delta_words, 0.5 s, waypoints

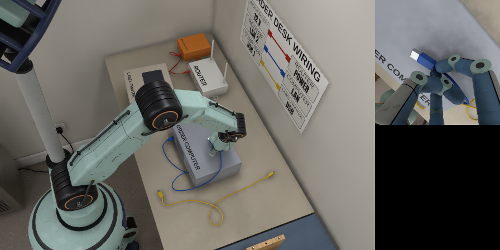R 118 1188 699, -18 95 25, 53 31 -79, 13, tips 0 28 101, 9 1 134, -7 1 134. Base. Camera 1308, 1 83 56, 100 -1 0

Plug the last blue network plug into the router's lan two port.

R left 1 up 29 away 1 tipaway 0 close 13t500500500i490499494m511499493 B500500500
